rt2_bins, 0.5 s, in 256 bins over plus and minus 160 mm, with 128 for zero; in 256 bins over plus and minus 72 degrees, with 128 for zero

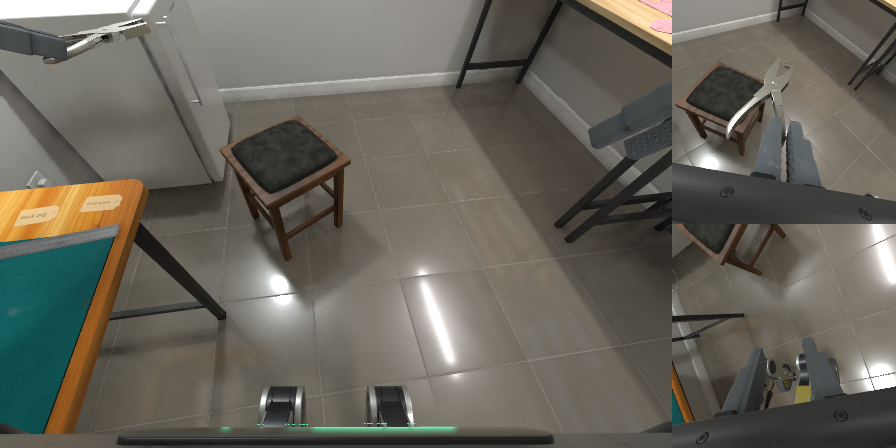R 329 -265 1047, 31 27 -91, 0 -96 -29, 36. L 451 310 1074, 65 -53 -55, -63 -78 0, 7. Base. Head 0 54. Camera 115 0 1214, 58 0 -82, 0 -100 0

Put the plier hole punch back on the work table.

0 129 129 128 128 128 128 171 127 129 128 128 128 128 245 55 122 146 128 128
